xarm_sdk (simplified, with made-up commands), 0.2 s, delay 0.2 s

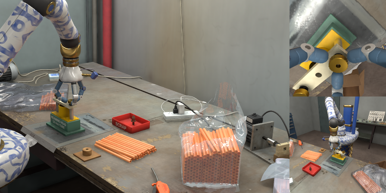R 484 152 122, -1 0 -100, -98 -22 1, 31, tips 0 -23 133, 20 12 133, -21 11 133. Base. Camera -387 -1312 718, 61 72 -32, 77 -64 2
arm.set_servo_cartesian([484.0, 152.0, 121.7, 179.6, 0.3, -77.3])
arm.set_gripper_position(185)
arm.move_thumb(0.0, -23.1, 132.9)
arm.move_index(20.4, 11.5, 132.8)
arm.move_middle(-20.8, 11.3, 132.9)
base.move(0.0, 0.0, 0.0)

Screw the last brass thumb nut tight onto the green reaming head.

arm.set_servo_cartesian([482.8, 151.2, 121.4, 179.6, 0.3, -79.5])
arm.set_gripper_position(119)
arm.move_thumb(0.0, -18.1, 132.9)
arm.move_index(15.4, 9.5, 132.8)
arm.move_middle(-15.8, 9.3, 132.9)
